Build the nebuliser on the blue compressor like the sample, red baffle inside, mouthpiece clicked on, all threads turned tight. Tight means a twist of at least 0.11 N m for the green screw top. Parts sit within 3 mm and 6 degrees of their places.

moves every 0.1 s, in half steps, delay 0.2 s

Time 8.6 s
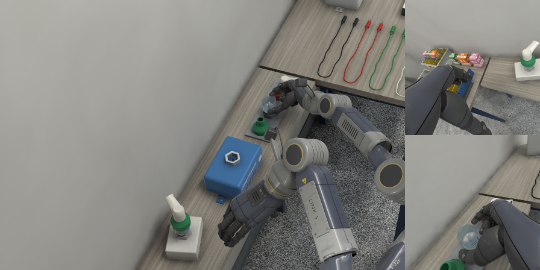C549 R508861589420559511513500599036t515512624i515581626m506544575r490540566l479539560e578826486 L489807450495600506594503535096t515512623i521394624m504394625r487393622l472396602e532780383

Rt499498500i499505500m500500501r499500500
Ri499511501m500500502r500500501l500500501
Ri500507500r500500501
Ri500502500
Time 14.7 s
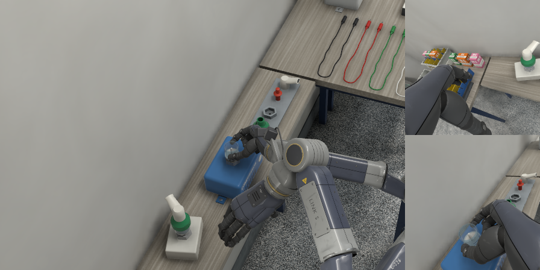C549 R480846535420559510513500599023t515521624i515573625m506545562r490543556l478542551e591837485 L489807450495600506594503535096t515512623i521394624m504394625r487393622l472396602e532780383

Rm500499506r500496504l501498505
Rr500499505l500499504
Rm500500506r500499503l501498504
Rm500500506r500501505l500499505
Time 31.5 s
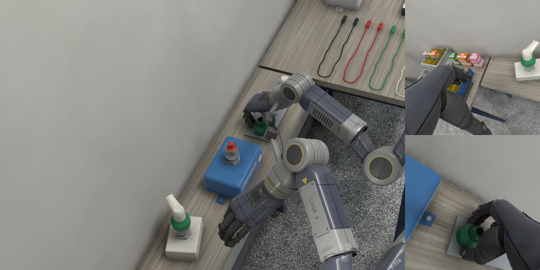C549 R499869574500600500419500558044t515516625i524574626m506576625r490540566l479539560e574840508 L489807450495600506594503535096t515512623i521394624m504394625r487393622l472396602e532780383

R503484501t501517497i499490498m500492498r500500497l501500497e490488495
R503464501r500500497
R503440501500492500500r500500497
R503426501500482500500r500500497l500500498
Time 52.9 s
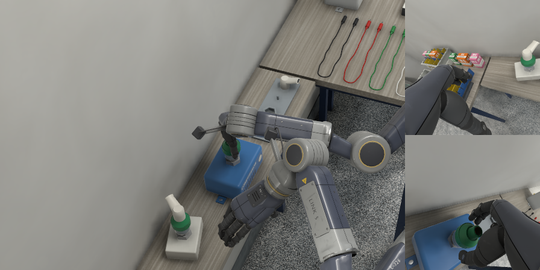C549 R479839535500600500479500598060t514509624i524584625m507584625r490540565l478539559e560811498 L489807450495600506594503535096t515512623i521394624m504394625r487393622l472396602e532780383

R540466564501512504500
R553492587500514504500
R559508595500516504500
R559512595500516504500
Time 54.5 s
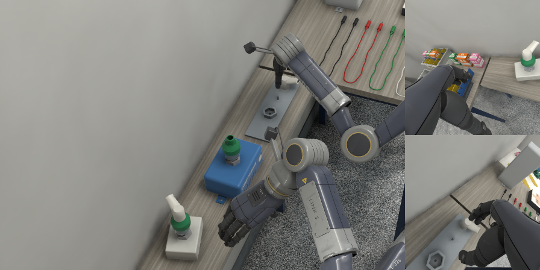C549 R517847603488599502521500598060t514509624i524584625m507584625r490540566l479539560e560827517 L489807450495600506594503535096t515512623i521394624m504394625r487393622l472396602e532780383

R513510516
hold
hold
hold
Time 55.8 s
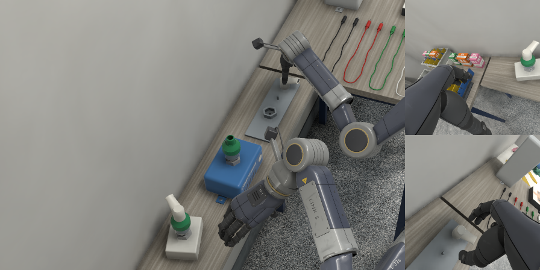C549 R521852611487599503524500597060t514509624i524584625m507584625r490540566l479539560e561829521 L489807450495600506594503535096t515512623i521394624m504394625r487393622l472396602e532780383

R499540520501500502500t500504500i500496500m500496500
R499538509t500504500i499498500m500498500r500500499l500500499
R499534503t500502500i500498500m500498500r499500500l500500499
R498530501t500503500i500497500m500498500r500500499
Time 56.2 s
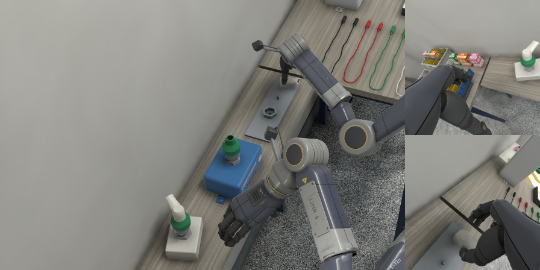C549 R521859616487599503524500597049t515515624i524579625m506579625r490540566l479539560e562831524 L489807450495600506594503535096t515512623i521394624m504394625r487393622l472396602e532780383

R498526501t500509499i500494499m500495499r500500498l500501498
R501516502t500499500i499500500m500500501r500500501l500500501
Rt500498500i500502500m500501500r500500501l500500501
hold
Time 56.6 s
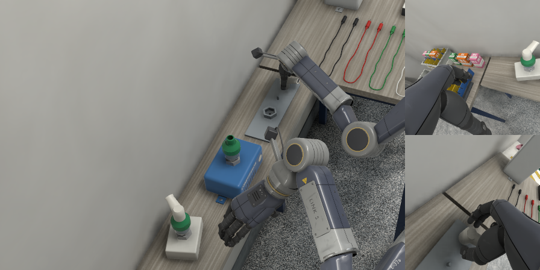C549 R520866616486599503524500597041t515519624i524575625m506576625r490540565l479539559e564834525 L489807450495600506594503535096t515512623i521394624m504394625r487393622l472396602e532780383

R502498499m500501500
Rt500504500i500496500m500496500
Rt500512500i500488500m500488500
Ri500488500m500488500
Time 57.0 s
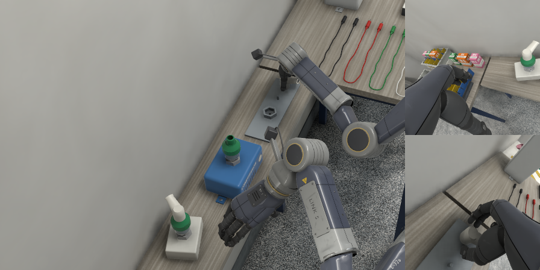C549 R520867617486599503524500597044t515517624i524577625m506576625r490540566l479539560e564834525 L489807450495600506594503535096t515512623i521394624m504394625r487393622l472396602e532780383

Rt500511500i500488500m500488500
Rt500504500i500495500m500498500
Rt500503499i500499499m500498499
Rt501512496i499496498m500495497r500500498l500500498
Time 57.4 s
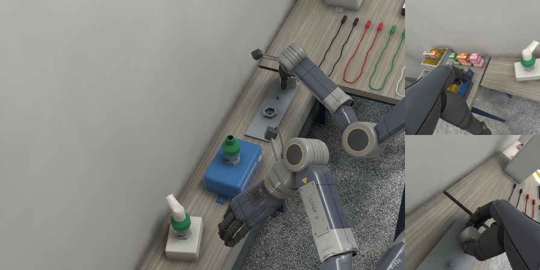C549 R520867616486599503524500597024t515526625i524565626m506566626r490540566l479539560e564834525 L489807450495600506594503535096t515512623i521394624m504394625r487393622l472396602e532780383

Rt502519494i498492497m499491496r500500497l501500497
R503496501t502521493i498490497m499490496
R503480501i498489497m500489496r500500497l501501497
R503460501m500489496r500500497e485478500
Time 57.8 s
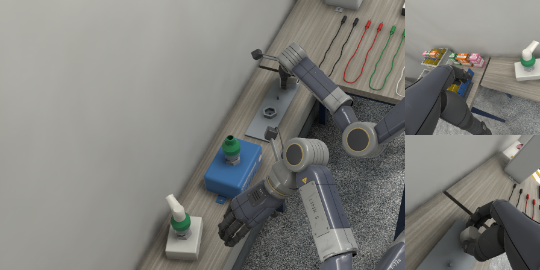C549 R520867616486599503524500597022t515528624i524565625m506565625r490540564l479539557e564834525 L489807450495600506594503535096t515512623i521394624m504394625r487393622l472396602e532780383

R502436499t501513497i499492498m500492497l501500498e477468501
R502416499i499493498r500500497l500500498e474462504
R503400501l500500498e471456507
R504392499r500501497l500500498e468448511
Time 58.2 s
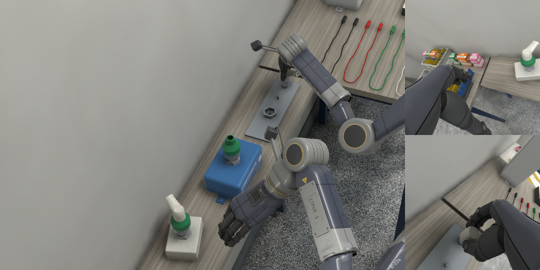C549 R520857616486599503524500597022t515528624i524564625m506565625r490540561l479540555e561830525 L489807450495600506594503535096t515512623i521394624m504394625r487393622l472396602e532780383

R497396488e470446505
R490404474r500501498l500501498
R477424451
R466448430500502500500
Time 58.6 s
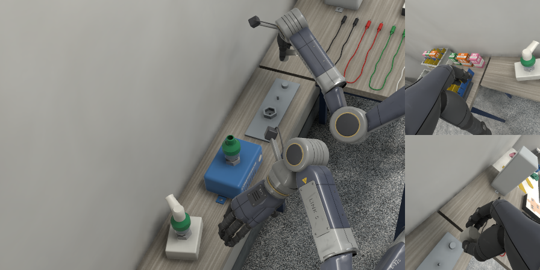C549 R519837615486599503524500597022t515527624i524564625m506565625r490541558l479540553e555820526 L489807450495600506594503535096t515512623i521394624m504394625r487393622l472396602e532780383

R456472414t500514496r499501499l500501499
R451490408
R451498403r499501499e508494450
R451500401r500502499e507490452
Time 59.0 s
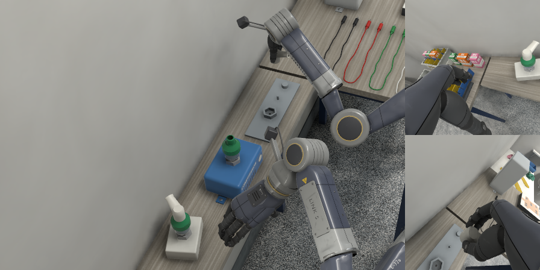C549 R511825599486599504525500597022t515528624i524564625m506565625r490542557l478541551e553814519 L489807450495600506594503535096t515512623i521394624m504394625r487393622l472396602e532780383

R451500403e507488458
R451500403e506486466
R451500403e505482468
R451500403t501515496i499493498e502478473
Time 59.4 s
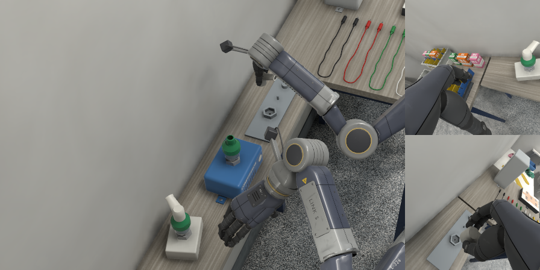C549 R500825577486599504525500597022t515528624i524564625m506565625r490543556l478542551e556813509 L489807450495600506594503535096t515512623i521394624m504394625r487393622l472396602e532780383

R452500405t501518495i499492498m500491497e500474478
R452500405i499491498e497466482
R452500405t502521493i498490497m500489496
R454500411
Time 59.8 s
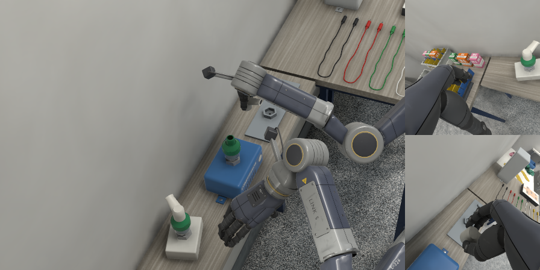C549 R489825555487599504525499597022t515528624i524564625m506565625r490543556l478542551e557809502 L489807450495600506594503535096t515512623i521394624m504394625r487393622l472396602e532780383

R465500428
R476498449t502520494
R489498477
R500498496t501513496i499493498m500492497
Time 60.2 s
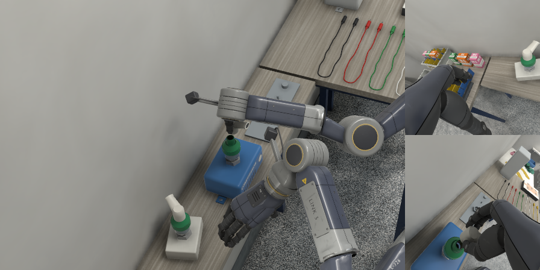C549 R480825538487599504525499597022t515528624i524564625m506565625r490543556l478542551e555800501 L489807450495600506594503535096t515512623i521394624m504394625r487393622l472396602e532780383

hold
Rt501514496
R503500501
hold
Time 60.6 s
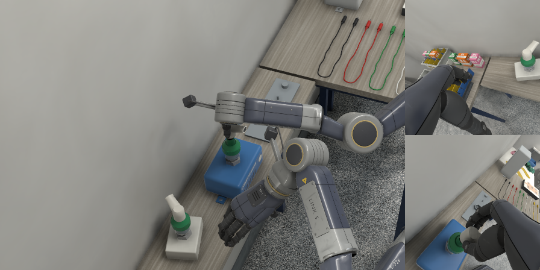C549 R479825535486599504525500597022t515527624i524564625m506565625r490543556l478542551e554798501 L489807450495600506594503535096t515512623i521394624m504394625r487393622l472396602e532780383

R501506502t501519494i499491497m500490496
R500520500499496498500t502520494
R500528500499494498500
R503528501499496498500i498491497
R503526501499496498500
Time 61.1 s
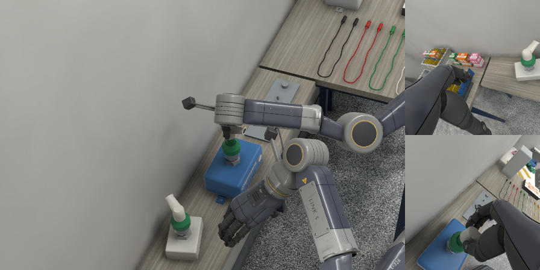C549 R478826535487599504525500597022t515528624i524564625m506565625r490543556l478542551e554799501 L489807450495600506594503535096t515512623i521394624m504394625r487393622l472396602e532780383

R504530500t502522493i498490497m499489496
R503534501t502525492i498489497m499488496
R502536499t503527490i498487496m499487495
R502540499t503528490m500486495
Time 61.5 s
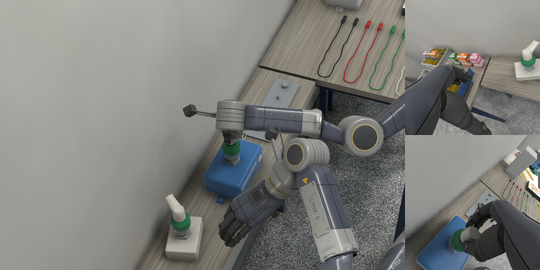C549 R478832535487599503521500598021t515528624i524563625m506565625r490543556l478542551e555802501 L489807450495600506594503535096t515512623i521394624m504394625r487393622l472396602e532780383

hold
R503516501m500486495
R504506499
R504502499
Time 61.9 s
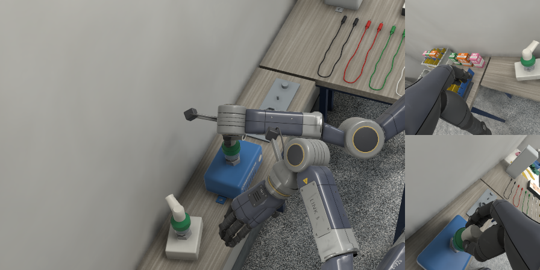C549 R478835535487599504521499598020t515529624i524563625m506565624r490543556l478542551e555803502 L489807450495600506594503535096t515512623i521394624m504394625r487393622l472396602e532780383

hold
hold
hold
R503498501
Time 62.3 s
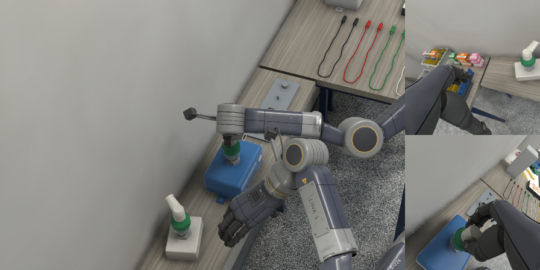C549 R478834535488599503521500598020t515529624i524563625m506565625r490543556l478542551e555803502 L489807450495600506594503535096t515512623i521394624m504394625r487393622l472396602e532780383

hold
hold
hold
hold
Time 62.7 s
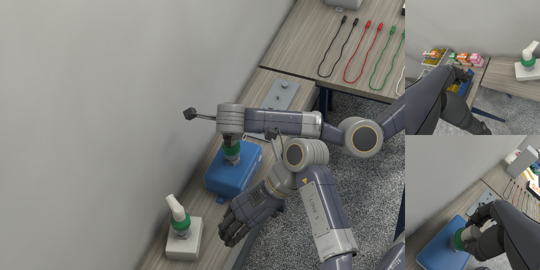C549 R478834535488599503521500598020t515529624i524563625m506565625r490543556l478542551e555803502 L489807450495600506594503535096t515512623i521394624m504394625r487393622l472396602e532780383

R504500500t502520494i498490497m500490496
R504502500t500506499i499497499m500497499
R502504499t500499500i500501500m500501500
Rt500498500i500503500m500502500
Rt500497500i500504500m500504500
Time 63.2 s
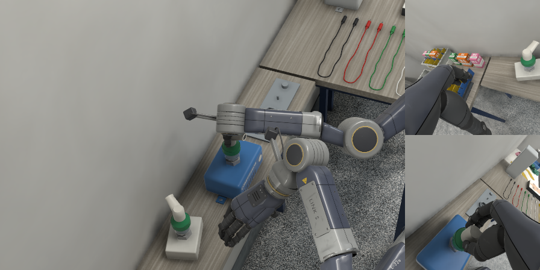C549 R478834535488599503521500598022t515527624i524563625m505565625r490543556l478542551e555803501 L489807450495600506594503535096t515512623i521394624m504394625r487393622l472396602e532780383

Rt500496500i500505500m500504500
Rt500490500i500510500m500511500r500499502l500499501
Rt500492500m501509500r500498506l501498505
Rm501505500r500498504l500499504
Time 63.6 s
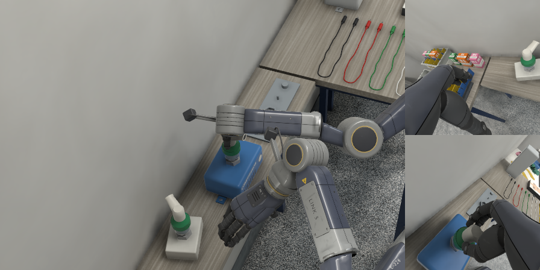C549 R478835534488599503521500598030t515524624i524569625m505570625r490543556l478542551e555803502 L489807450495600506594503535096t515512623i521394624m504394625r487393622l472396602e532780383

Ri499502500r500498506l501499506
Rr500499505
Rr500499505l501499504
Rr500500502l500500502
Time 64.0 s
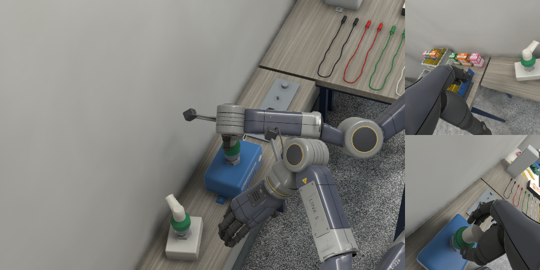C549 R478835534488599503521500598044t515517624i524576625m506576625r490541562l478540556e555803502 L489807450495600506594503535096t515512623i521394624m504394625r487393622l472396602e532780383

R505496502r500500502
R505490502r500500501l500500501
R506472500
R511454500501500502500
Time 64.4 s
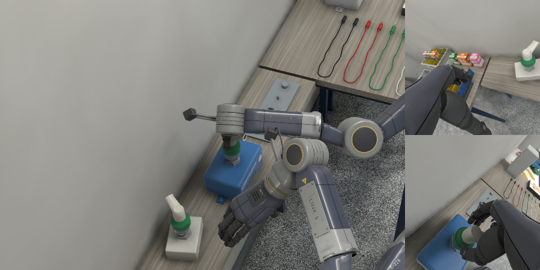C549 R478835535488599503521500598044t515517624i523576625m506576625r490540565l479539559e555803501 L489807450495600506594503535096t515512623i521394624m504394625r487393622l472396602e532780383

R517440500500498506500
R523438498501494513500
R536452494502488521500
R549470494504484526500
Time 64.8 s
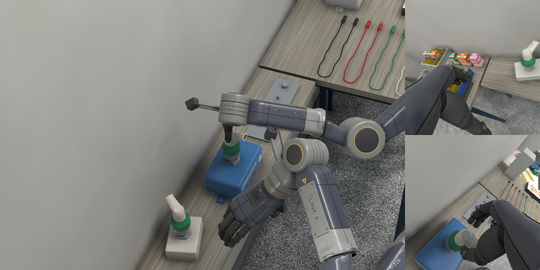C549 R480824534485599503520500598044t515517624i523576625m506576625r490540566l479539560e556801500 L489807450495600506594503535096t515512623i521394624m504394625r487393622l472396602e532780383

R557482493503484529500e559570449
R564486494503484531500e564568456
R567490495503484531500
R566490493503484531500
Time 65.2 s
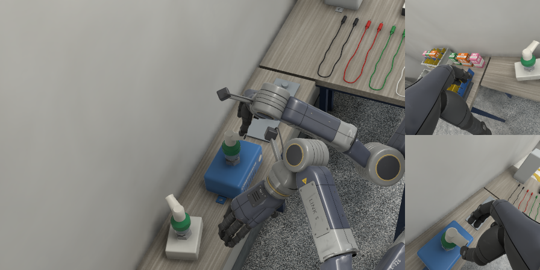C549 R489818532465594501508502600044t515517624i523576625m506576625r490540566l479539560e566813489 L489807450495600506594502535096t515512623i521394624m504394625r487393622l472396602e532780383

R561490496501486525500
R552490497501490519500
R533494498500494511500
hold
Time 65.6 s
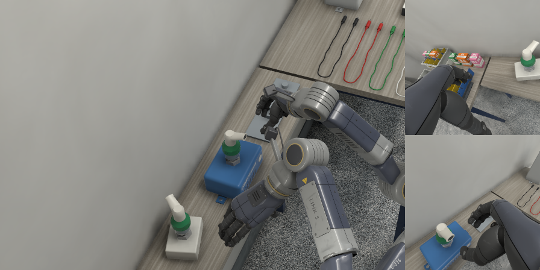C549 R502816531447584497496501600044t515517624i523576625m506576625r490540566l479539560e580828484 L489807450495600506594503535096t515512623i521394624m504394625r487393622l472396602e532780383

hold
hold
hold
hold
